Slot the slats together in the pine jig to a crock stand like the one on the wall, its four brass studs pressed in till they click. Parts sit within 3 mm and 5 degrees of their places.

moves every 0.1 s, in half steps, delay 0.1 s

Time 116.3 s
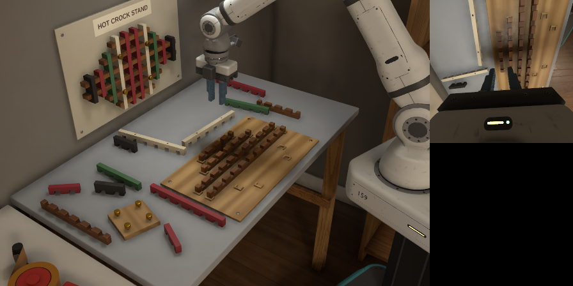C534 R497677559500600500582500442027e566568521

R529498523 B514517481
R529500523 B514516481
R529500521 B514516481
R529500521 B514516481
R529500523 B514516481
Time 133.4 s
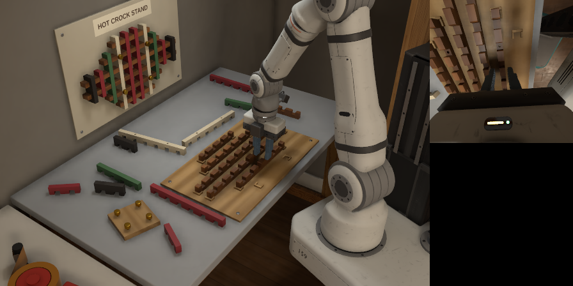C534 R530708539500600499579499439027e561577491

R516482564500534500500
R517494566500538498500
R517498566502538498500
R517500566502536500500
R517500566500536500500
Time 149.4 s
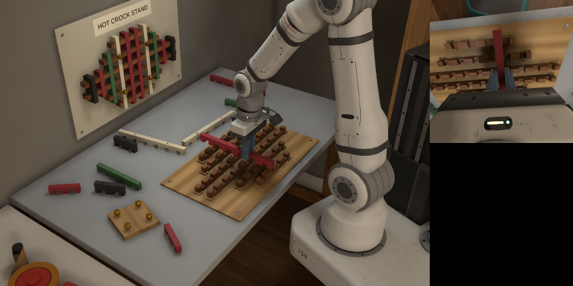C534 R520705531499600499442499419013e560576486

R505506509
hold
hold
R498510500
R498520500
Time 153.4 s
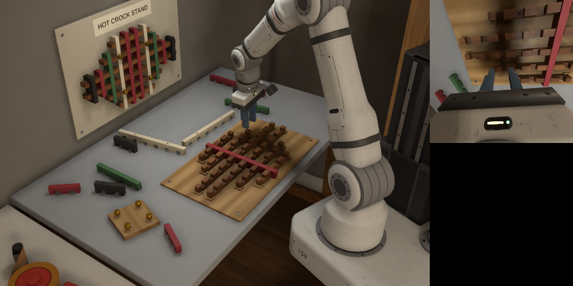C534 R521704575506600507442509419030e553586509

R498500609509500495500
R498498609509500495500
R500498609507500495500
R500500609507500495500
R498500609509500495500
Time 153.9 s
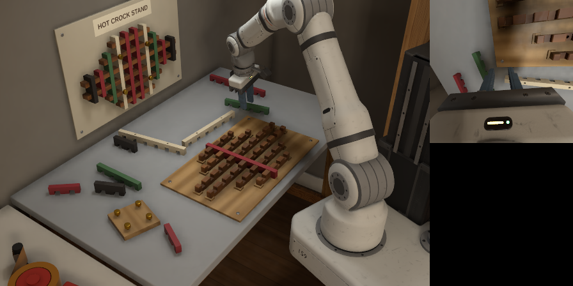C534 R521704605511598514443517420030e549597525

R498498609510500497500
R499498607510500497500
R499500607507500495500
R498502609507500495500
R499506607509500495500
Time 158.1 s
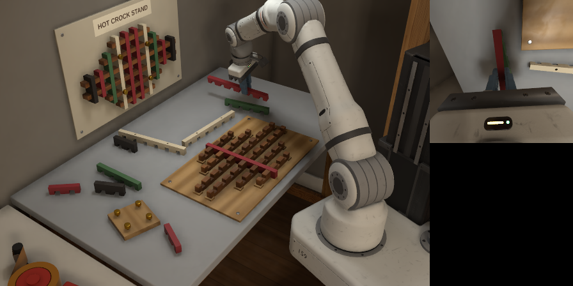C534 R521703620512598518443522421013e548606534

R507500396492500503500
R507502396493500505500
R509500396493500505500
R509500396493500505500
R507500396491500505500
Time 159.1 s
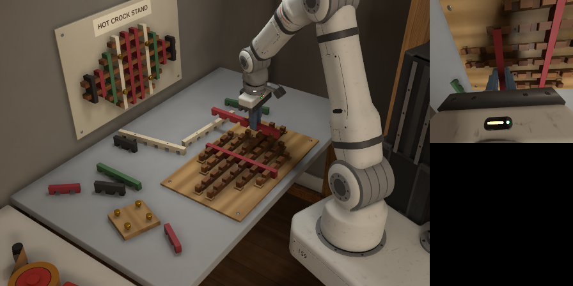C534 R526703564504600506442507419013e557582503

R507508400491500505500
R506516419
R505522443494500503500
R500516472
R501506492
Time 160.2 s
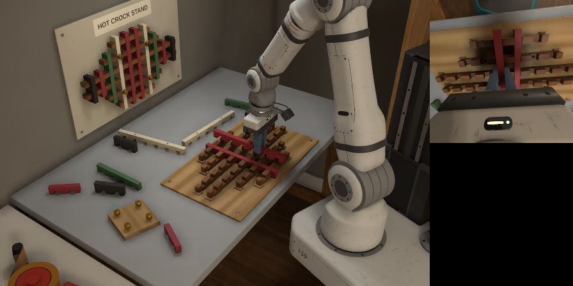C534 R527709543500600500442500419013e560578493

R500518502500500500500
R500514500
R500514500
R500514500
R500514500
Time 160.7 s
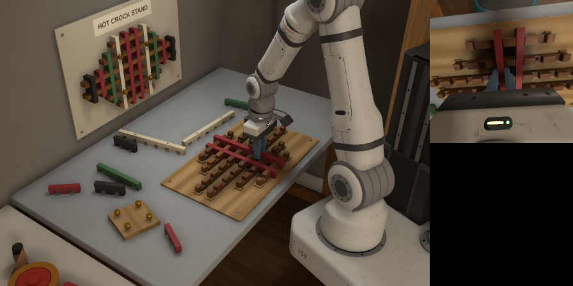C534 R527714543500600500442500419013e558579497

R500514500
hold
hold
R500506500500500500514
hold
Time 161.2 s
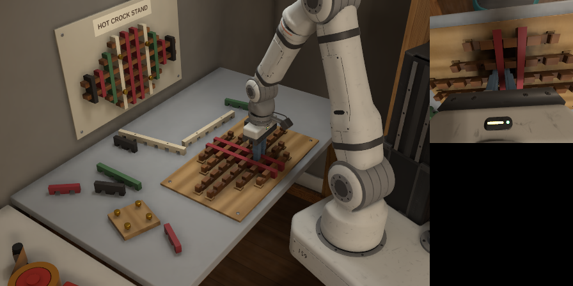C534 R527716543500600500442500419013e557580498

hold
hold
hold
hold
R500476500
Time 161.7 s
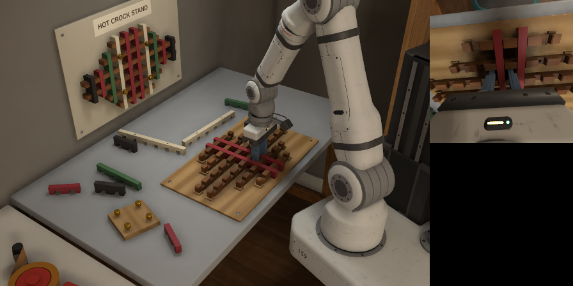C534 R528716543500600500442500419027e556581499

R498452502500498500500
R486444518500490500500
R470450534500482500500
R465468541500472498500
R467486539500464498500
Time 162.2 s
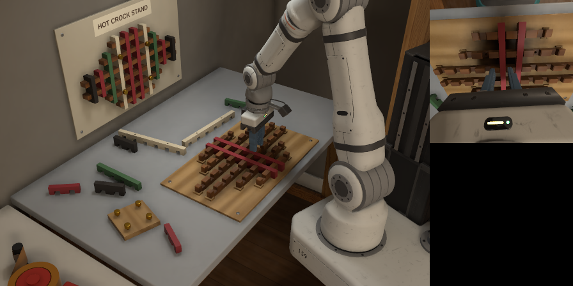C534 R524706547500600500448500415027e559578494

R467496541500462500500
R467498541500462500500
R467498539500460500500
R467500539500460500500
R467500541500462502500
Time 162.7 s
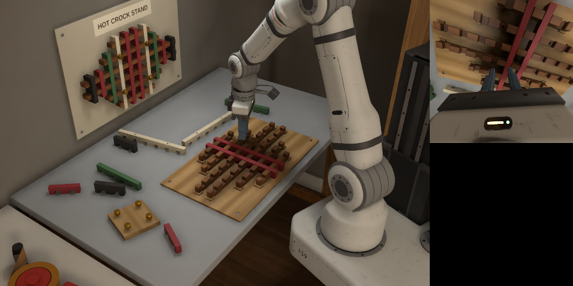C534 R515704557501600500480500402027e554582501

R469500540500462502500
R469500538502462500500
R467500539502462500500
R467500539500462500500
R467500541500462500500
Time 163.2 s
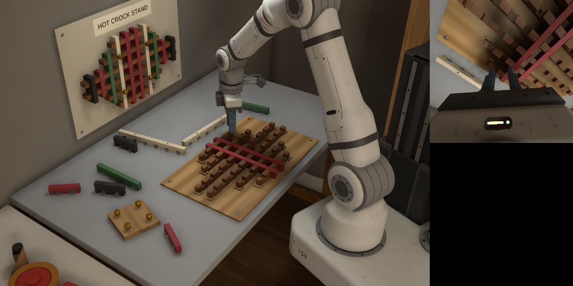C534 R506704568500600500516500401027e548587508

R467500539500462500500
R467500539502462500500
R469500538502462502500
R467502539500462502500
R469506538500462500500
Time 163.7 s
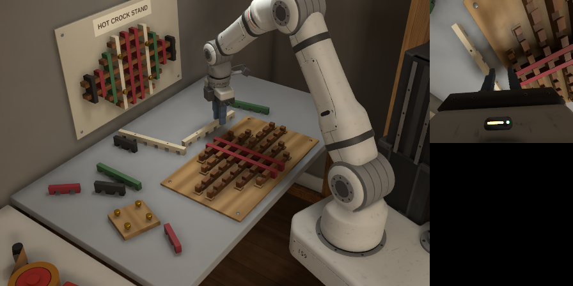C534 R497704578500600500550500414027e543593515

R469508538500462500500
R474512532500468500500
R481516523500476500500
R491512511500486500500
hold
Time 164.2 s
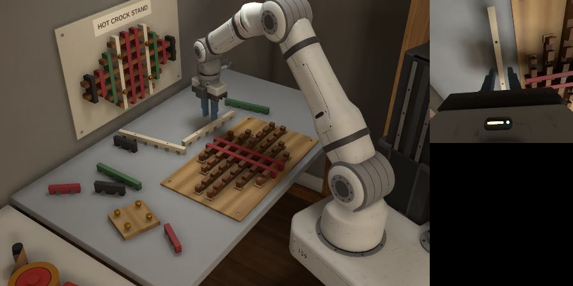C534 R490707587500600499574499433027e537601522

R500500500
hold
R500504498
R502518498
R500534500
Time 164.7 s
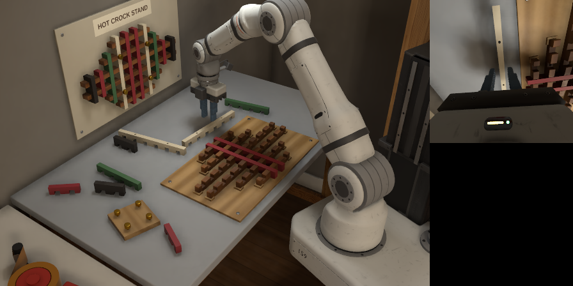C534 R490708587500600500576500435027e537601523

R500542502
R500540500
R500530500
R500520500
R500510500
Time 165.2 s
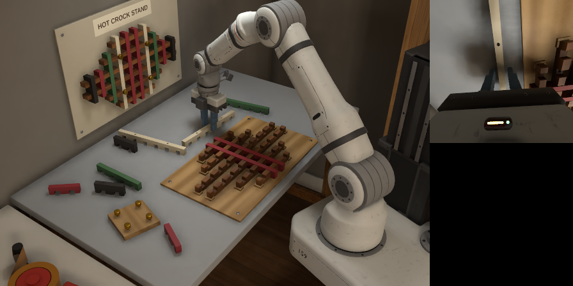C534 R490717587500600499576500435027e535605526

R500504500
hold
hold
R500500500500500500473
hold
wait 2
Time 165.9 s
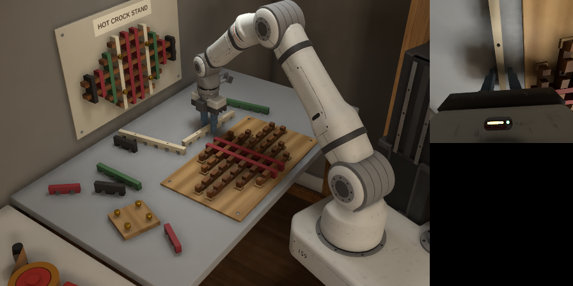C534 R490719587500600500576500435025e534605526

hold
hold
hold
hold
R500476498
R502452498502502500500
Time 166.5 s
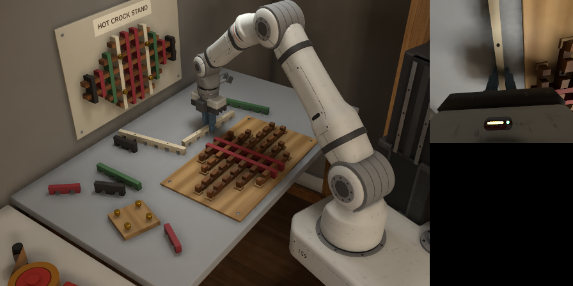C534 R490718587500600499576499435013e534605526

R511440491502512500500
R522444481500522500500
R527460476498530500500
R529474474498536500500
R529486474500538500500
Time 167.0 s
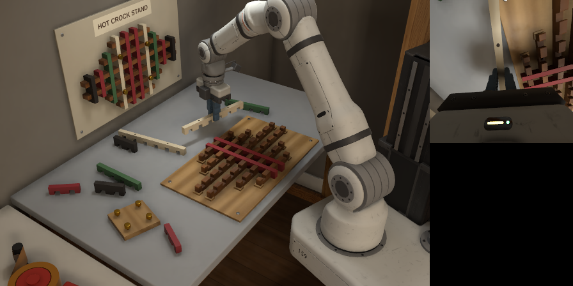C534 R494706583500600500563500422013e540597520

R531490472500538500500
R533494472500538500500
R533496472500538500500
R533498472500538500500
R533500472500538500500
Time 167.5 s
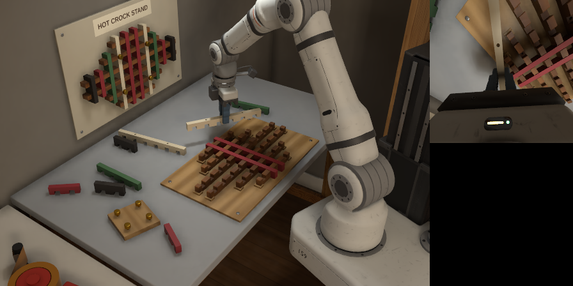C534 R503704576500600501531501405013e545591514

R533500472498538500500
R533500472498538500500
R531498472500538500500
R531500472500538500500
R533500472500538500500
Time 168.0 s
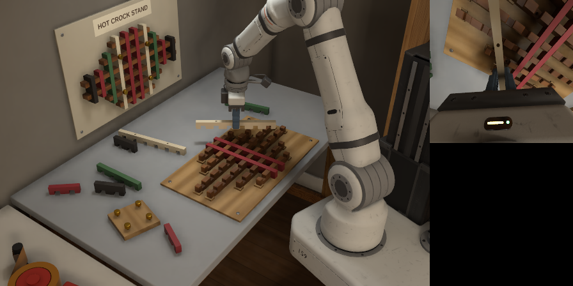C534 R512704568500600500496500400013e551586508

R533502472500538500500
R533502472500538500500
R533504472498536500500
R531506474498536500500
R529510474500536498500
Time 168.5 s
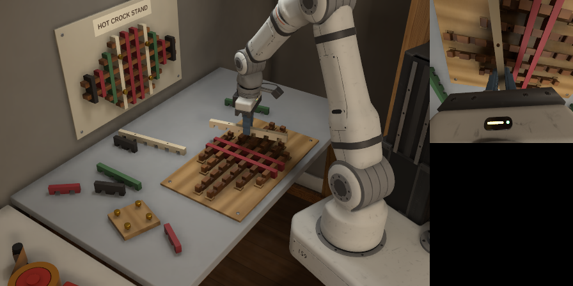C534 R521704561500600500461500408013e556582503

R524514479500532498500
R516516484500524500500
R509510493500514500500
hold
R500500500
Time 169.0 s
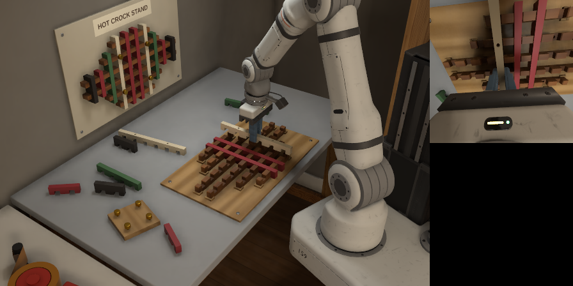C534 R525708557500600500442500419013e557581501

hold
R500502500
R500510500
R500518500498500500500
R498522500
R498522500
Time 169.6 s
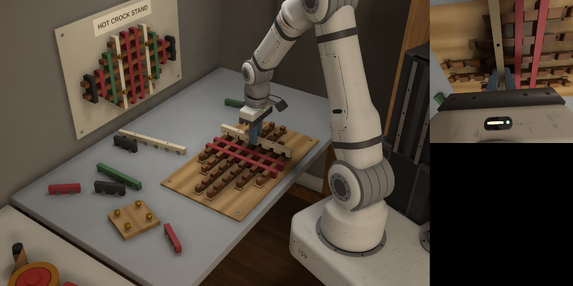C534 R525710557500600499442500419013e557582503

R500518500
R500516500
R500514500
R500514500
R500514500
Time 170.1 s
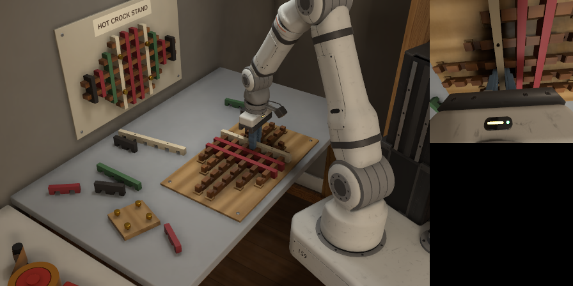C534 R525715557500600499442500419013e555584506

R500514500
hold
hold
R500506500500500500514
hold
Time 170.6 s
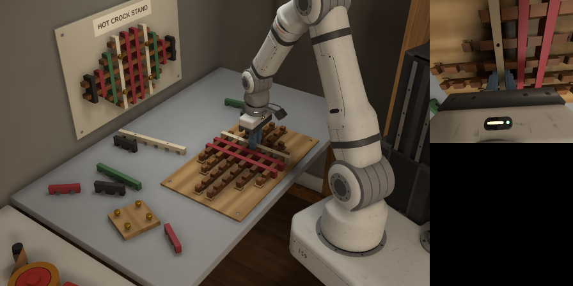C534 R525717557500600499442500419013e554584507

hold
hold
hold
hold
R500478500
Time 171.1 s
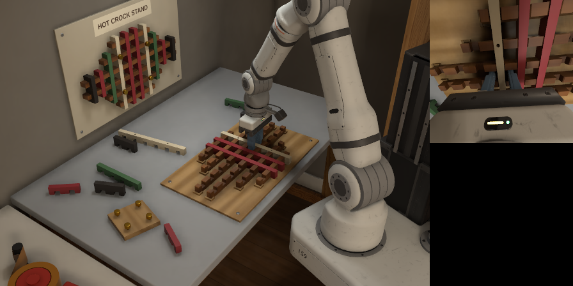C534 R525717557500600499442500419027e554585508

R496454501
R472440504
R442442507500498500500
R417462513500496500500
R403482514500494500500
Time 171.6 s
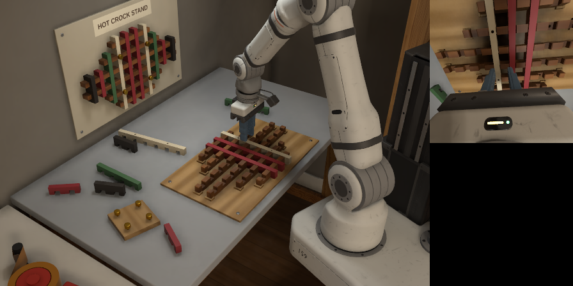C534 R517705558500600500443500418027e555582502

R397496515500494500500
R395498515500494502500
R395500515500494502500
R395500515500494502500
R395500515500494500500
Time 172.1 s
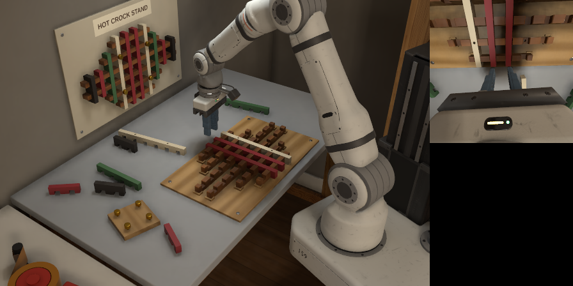C534 R489704562501600500448500415027e541589507

R395500515500494500500
R395500515500494502500
R395500515500494502500
R397502515500494502500
R399506515500494502500
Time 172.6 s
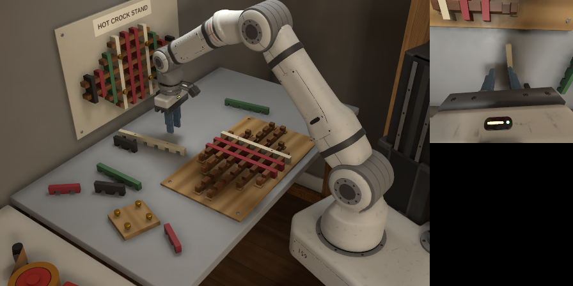C534 R461704566501600500452500412027e525601512

R417514511502494502500
R441520510
R468516504
hold
hold
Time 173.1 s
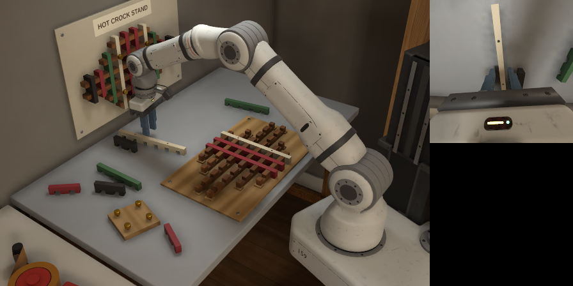C534 R444708568500600500455500411027e513614516

hold
R502518500500498500500
R504536499
R502544500
R500540500
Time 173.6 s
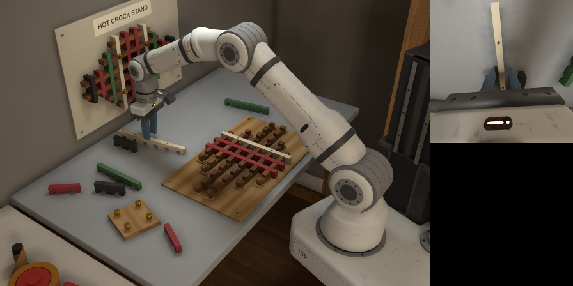C534 R445713568500600500456500410027e513615516

R500532500
R500522500
hold
hold
R500500500
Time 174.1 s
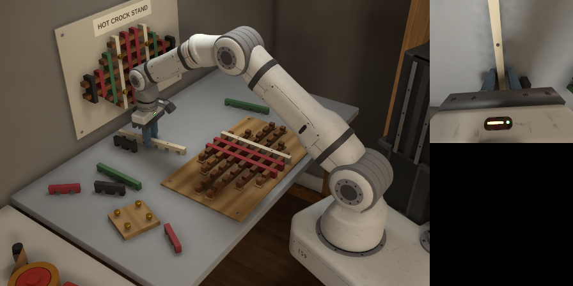C534 R445719568500600501456500410027e511618517

hold
R500500500500500500473
hold
hold
hold
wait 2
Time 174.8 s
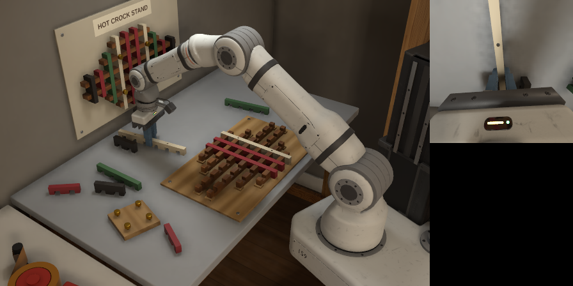C534 R445719568500600501456500410014e511618517

hold
hold
R502478500
R506452497
R526434485500502500500
R549432472498504500500
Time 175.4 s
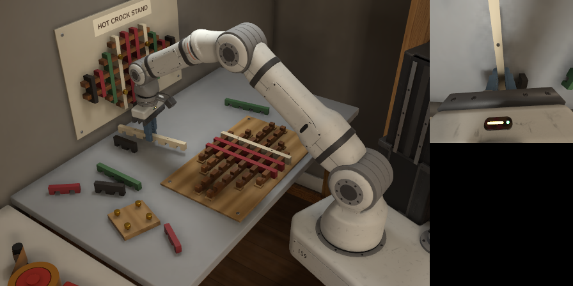C534 R446712568500600501456500410013e513615516

R573450458498506500500
R588474450500506498500
R594492446500508498500
R594498444500508500500
R596500443500506500500
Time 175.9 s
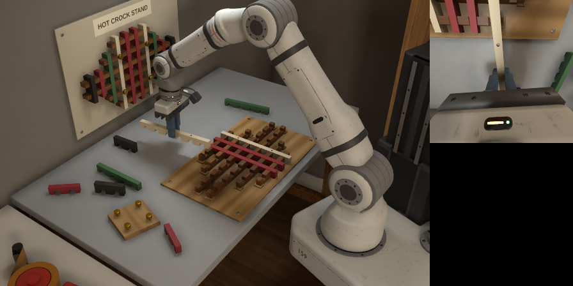C534 R467704555500600500450500413013e527596507

R596500445498506498500
R596500445498506498500
R596500445500508498500
R596502445500508498500
R590506448500506500500
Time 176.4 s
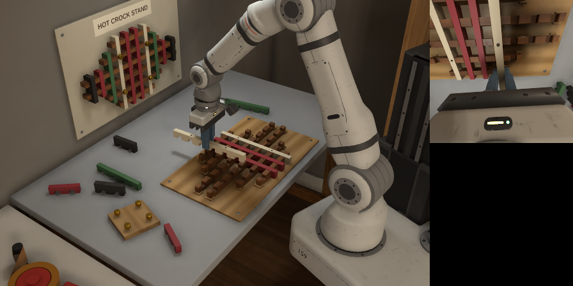C534 R493704540500600501445500417013e544583496

R573516458500504500500
R553522469500504498500
R526518485
R509506495
hold
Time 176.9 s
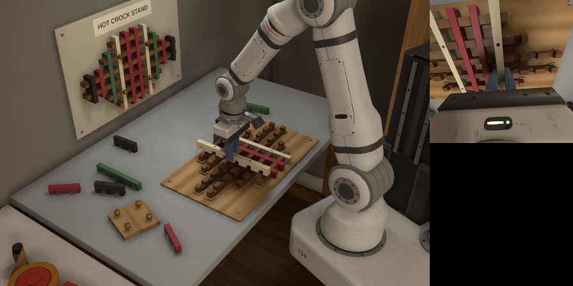C534 R508708532500600500442501418013e552579490

hold
R500510502498500500500
R500520502
R500524500
R500522498
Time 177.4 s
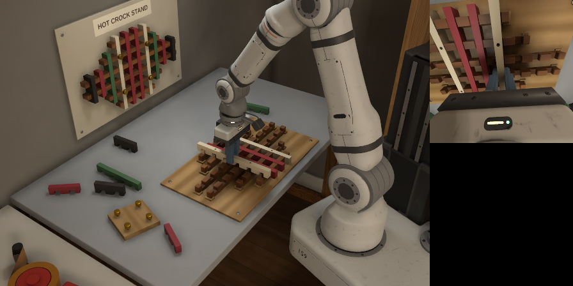C534 R508710533500600499442500418013e551579491

R500518500
R500516500
R500514500
R500516500
R500516500
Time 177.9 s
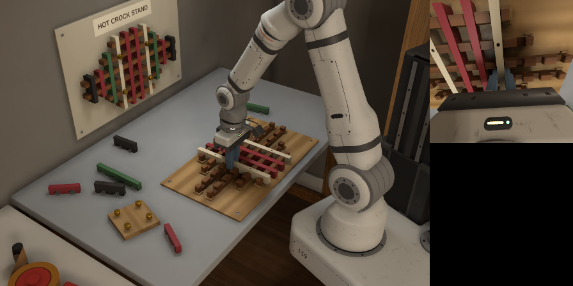C534 R508715532500600500442500418013e548581494

R500512500
R500508500
hold
hold
R500508500500500500514
hold
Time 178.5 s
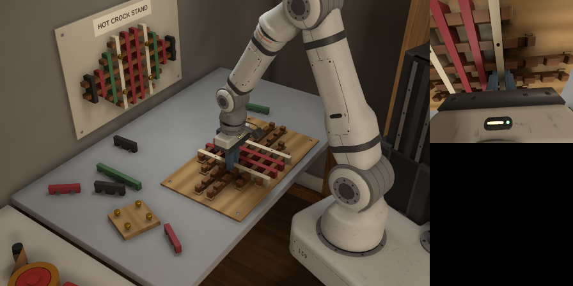C534 R508716532500600500442500418013e547582495

hold
hold
hold
hold
hold
hold
